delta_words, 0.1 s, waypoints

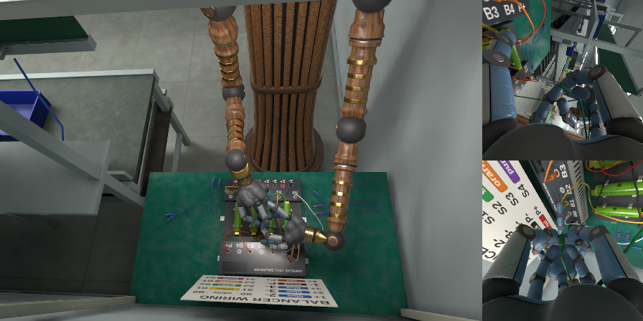R -33 1194 255, 30 74 -60, 88 3 47, 34, tips 0 -27 179, 27 0 178, 0 27 179, -27 0 179. L -36 1211 243, -93 21 30, -37 -53 -76, 4, tips 0 11 162, 116 0 177, 1 -12 162, -116 0 177. Base. Camera 1466, -9 92 39, 99 10 0

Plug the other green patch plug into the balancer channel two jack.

R left 1 up 1 away 1 tipaway 0 close 8t500505500i496500501m500495500r505500500 L right 0 tipaway 0 close 4t500489491i501500499m497518486r499500499 B500500500
